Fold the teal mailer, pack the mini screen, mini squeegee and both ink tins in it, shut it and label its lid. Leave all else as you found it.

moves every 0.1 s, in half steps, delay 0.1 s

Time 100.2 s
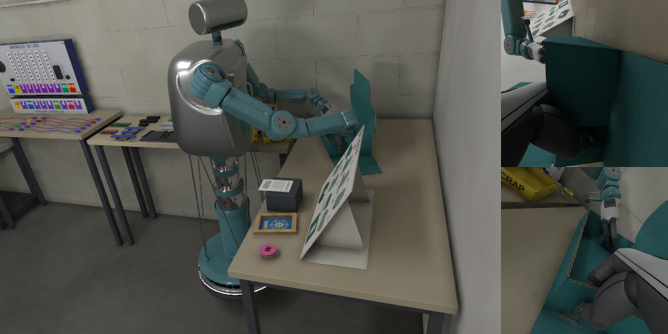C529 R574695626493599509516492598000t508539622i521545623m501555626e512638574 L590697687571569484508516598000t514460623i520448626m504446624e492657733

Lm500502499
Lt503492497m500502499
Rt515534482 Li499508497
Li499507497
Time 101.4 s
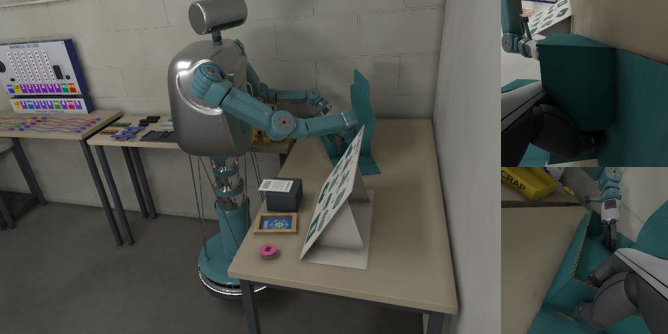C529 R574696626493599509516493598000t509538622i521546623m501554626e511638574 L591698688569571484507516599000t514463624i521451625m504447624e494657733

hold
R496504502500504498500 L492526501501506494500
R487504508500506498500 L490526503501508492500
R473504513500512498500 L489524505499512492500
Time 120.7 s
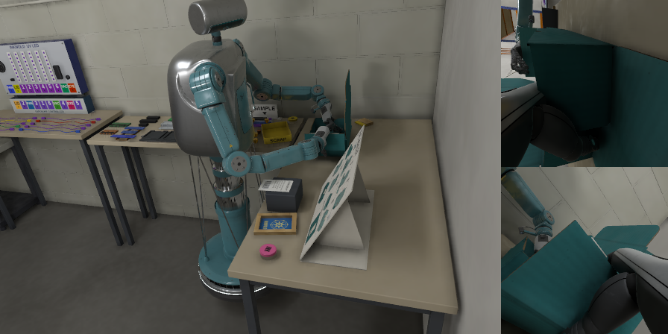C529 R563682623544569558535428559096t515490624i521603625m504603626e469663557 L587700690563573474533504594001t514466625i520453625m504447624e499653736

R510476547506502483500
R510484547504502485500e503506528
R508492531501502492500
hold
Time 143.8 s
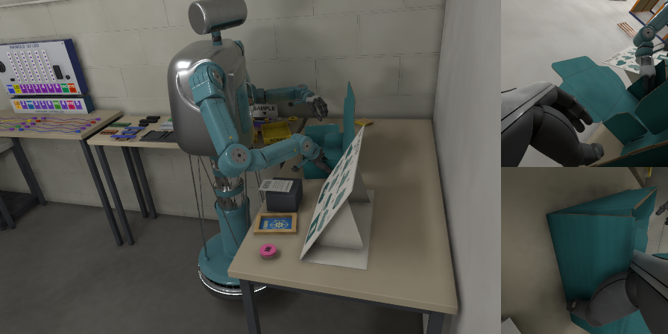C529 R561698584567571478509521597003t521537624i521556624m505555624e471647532 L565678684528570435472571565030t515475624i521431625m504431625e478658738

L504502502
hold
L504506498t500503500i500497500m500497500
L509528493498504500500t500509500i500492500m500491500
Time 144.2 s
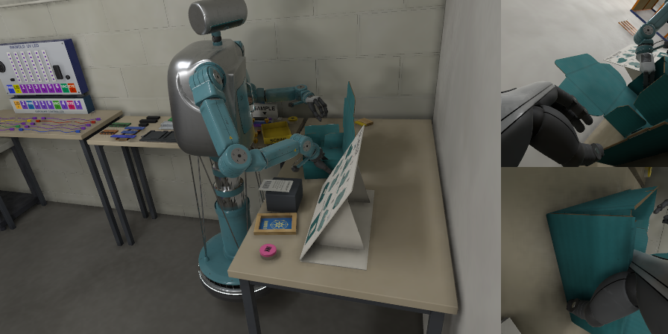C529 R561698584567571478509521597003t521537623i521556624m505555624e471647532 L565679687528571435472571565030t515476624i521431625m504431625e478657739

L512550484494510499500t500514500i500487500m500486500
L510550465492516497500t500517500i500484500m500484500
L508534447494518497500t500518500i500483500m500483500
L505518439494516499500t500518500i500483500m501483500
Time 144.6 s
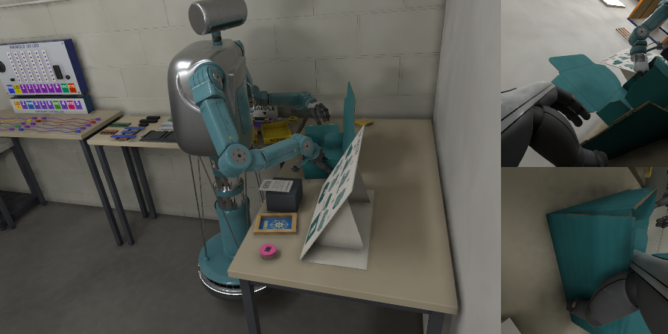C529 R561698584567571478509521597003t521537623i521556624m505555624e471647532 L567687683525567430477574563057t515489624i521417626m504417625e484659734

L503510439494512499500t500515499i500486499m501485500
L502506447498508498500i500491499
L499506458500504500500
L498504466
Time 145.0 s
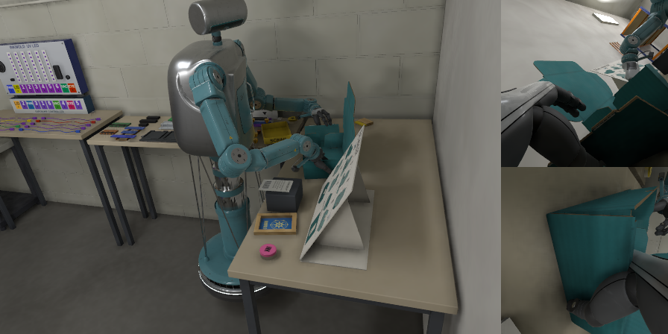C529 R561698584567571478509521597003t521537623i521557624m505555624e471647532 L567689671519564426484577562095t515508624i522398625m504398625e489661726

L499500474
L500482480500500500500
L500464482498500498500
L498456480497500494500
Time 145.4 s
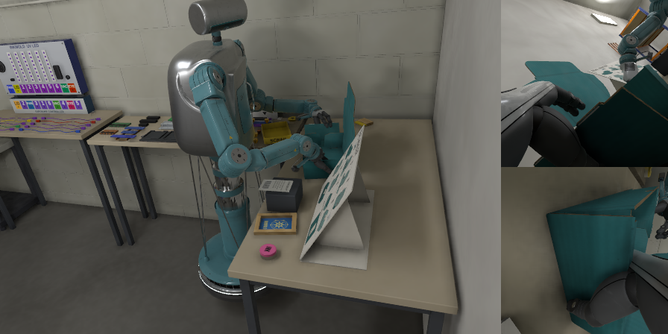C529 R561698584567571478509521597003t521537623i521556624m505555624e471647532 L566688665519564426485576563096t514512623i522397625m504397625e489662725

L497456476497500492500t502496501
L496458470497500492500t502494502e492500503
L494460464497500492500
L493464459497500490500t502492502
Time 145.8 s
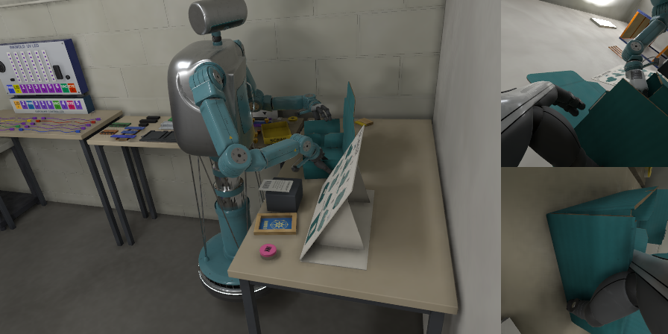C529 R561698584567571478509521597003t521537623i521557624m505555624e471647532 L565678661522563425488578562096t514514622i522397625m504397625e487662726

L493468461495500493500t503492502
L502478498498500498500t503493502
L509490541498500504500
L513512559499500506500t502496500
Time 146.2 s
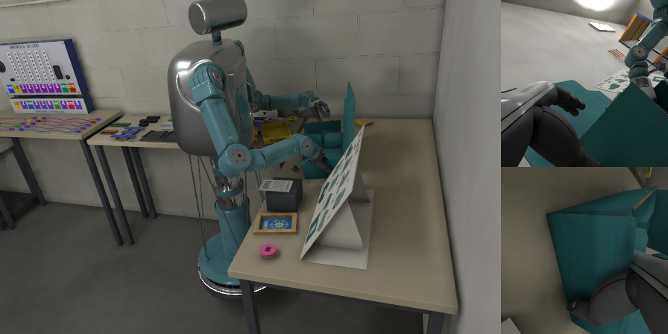C529 R561698584567571478509521597003t521537623i521557624m505555624e471647532 L564671655525561425492579561096t515508624i522397625m505397625e486663725

L513538555501500508500t501498500
L512554537501500508500t500501500
L511562521503500508500t499504500
L508564503503500508500t498504500
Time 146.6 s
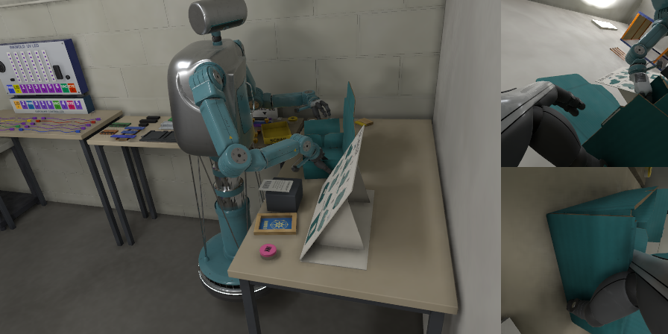C529 R561698584567571478509521597003t521537623i521557624m505555624e471647532 L565676666522562425489578561092t517504624i522397625m505397625e487661728

L505560487503500508500t499503499
L502540468
L498512452
L497480454500500498500
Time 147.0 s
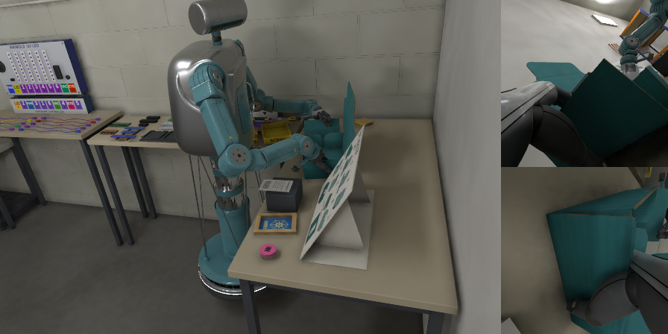C529 R561698584567571478509521597003t521537623i521557624m505555624e471647532 L566689664519564425485577562096t515510623i522397625m505397625e489662724

L494456463499500494500
L491448459497500488500t500499501
L490456449496500486500t500498501e487506491
L489468441496500486500
